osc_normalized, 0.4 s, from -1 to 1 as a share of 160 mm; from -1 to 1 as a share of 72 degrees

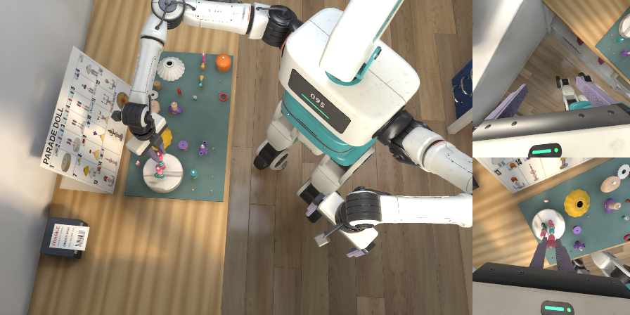R 514 -278 182, -2 10 -99, -98 -22 -1, 22. L 357 258 403, 0 0 -100, 0 -100 0, 128. Base. Camera 663 206 1436, -24 -23 -94, -73 69 2

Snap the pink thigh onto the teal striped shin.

[0.009, -0.021, -0.025, 0.000, 0.000, 0.000, 1.00, 0.000, 0.000, 0.000, 0.000, 0.000, 0.000, -1.00, 0.000, 0.000, 0.000]
